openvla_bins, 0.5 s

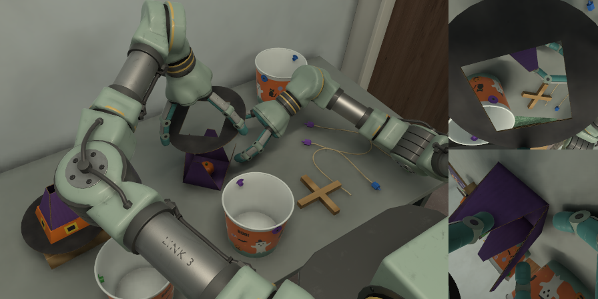R 27 2 1038, -75 66 6, 65 75 -11, 67, tips 0 -41 146, 36 21 147, -36 21 147. L -39 -63 885, 25 56 79, 3 -82 57, 142, tips 0 89 142, 79 -46 141, -79 -45 141. Base. Camera 1594, 2 -70 -72

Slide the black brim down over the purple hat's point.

128 128 127 128 128 128 120 128 128 128 128 128 128 128 128 128 120 151 153 128 126 122 255 128 128 128 128 128 128 128 128 128 128 128 128
